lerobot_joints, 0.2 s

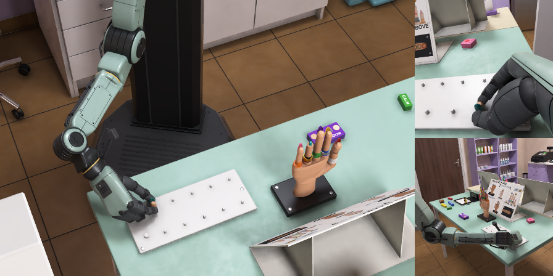R joints 11 19 71 55 -78 -22, 636 106 28, -24 67 -71, 94 34 0, 4, tips 20 38 149, 22 71 151, 8 52 89, -13 49 79. Torso joints 669. Base. Camera 1562 367 1562, -60 -8 -79, -14 99 1
{"j1.pos": 11.5, "j2.pos": 19.2, "j3.pos": 71.0, "j4.pos": 54.8, "j5.pos": -77.5, "j6.pos": -22.3, "grip.pos": 4, "thumb_x.pos": 19.6, "thumb_y.pos": 38.2, "thumb_z.pos": 148.6, "index_x.pos": 21.6, "index_y.pos": 70.7, "index_z.pos": 150.8, "middle_x.pos": 8.3, "middle_y.pos": 52.1, "middle_z.pos": 89.0, "ring_x.pos": -13.3, "ring_y.pos": 48.5, "ring_z.pos": 79.3, "t1.pos": 669.1, "forward.pos": 0.0, "left.pos": 0.0, "turn_left.pos": 0.0}

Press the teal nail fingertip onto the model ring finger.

{"j1.pos": 11.5, "j2.pos": 19.2, "j3.pos": 71.0, "j4.pos": 54.8, "j5.pos": -77.5, "j6.pos": -22.3, "grip.pos": 0, "thumb_x.pos": 19.6, "thumb_y.pos": 41.3, "thumb_z.pos": 148.5, "index_x.pos": 21.9, "index_y.pos": 68.3, "index_z.pos": 150.1, "middle_x.pos": 8.2, "middle_y.pos": 52.1, "middle_z.pos": 89.1, "ring_x.pos": -13.3, "ring_y.pos": 48.5, "ring_z.pos": 79.4, "t1.pos": 669.1, "forward.pos": 0.0, "left.pos": 0.0, "turn_left.pos": 0.0}
